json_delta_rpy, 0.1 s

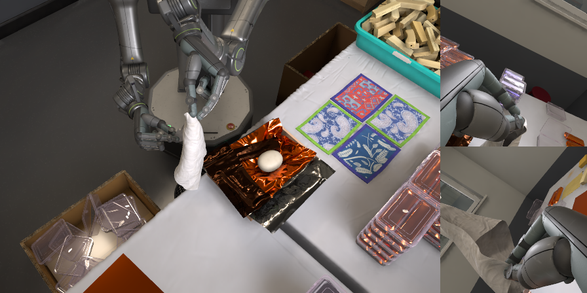R 738 -42 967, 36 93 9, 93 -36 3, 0, tips 15 48 149, 20 61 149, 7 54 74, -12 51 67, -26 50 60. L 831 25 1205, 80 -28 -53, -32 -95 2, 0, tips 18 -53 147, 19 -70 149, 8 -53 74, -12 -51 66, -26 -50 60. Camera 1337 61 1842, -55 2 -84, 1 100 2

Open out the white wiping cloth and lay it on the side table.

{"right": {"position": {"x": 3.5, "y": -12.6, "z": 7.1}, "rotation": {"roll": -2.3, "pitch": -1.5, "yaw": -0.6}}, "left": {"position": {"x": 5.7, "y": 5.6, "z": -7.9}, "rotation": {"roll": 0.4, "pitch": 0.7, "yaw": 2.0}}}
